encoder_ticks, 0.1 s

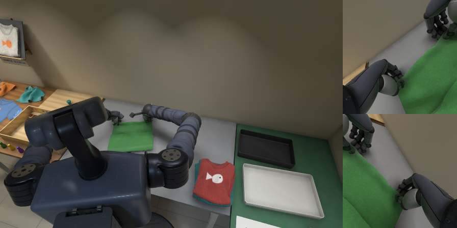R joints 68 25 -93 70 47 -46 51, 661 -111 15, -3 -1 -100, 98 20 -3, 2, tips 17 43 121, 21 60 125, 4 60 125, -13 57 122, -28 59 109. L joints 68 21 -92 66 48 -45 47, 664 80 14, -3 0 -100, -97 25 3, 2, tips 17 -43 121, 21 -60 125, 4 -59 124, -13 -57 122, -27 -59 109. Torso joints 708. Base. Camera -252 -196 1020, 69 -7 -72, -11 -99 -2
2827,2336,986,2841,2586,1528,2632,2,17,43,121,21,60,125,4,60,125,-13,57,122,-28,59,109,2819,2289,1003,2804,2598,1533,2586,2,17,-43,121,21,-60,125,4,-59,124,-13,-57,122,-27,-59,109,708,0,0,2048

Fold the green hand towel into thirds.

2826,2334,985,2837,2588,1529,2630,0,17,53,117,21,50,122,5,55,123,-13,56,122,-28,58,109,2818,2288,1002,2800,2600,1533,2583,0,17,-54,117,21,-50,122,4,-54,123,-13,-55,122,-27,-57,109,708,0,0,2048
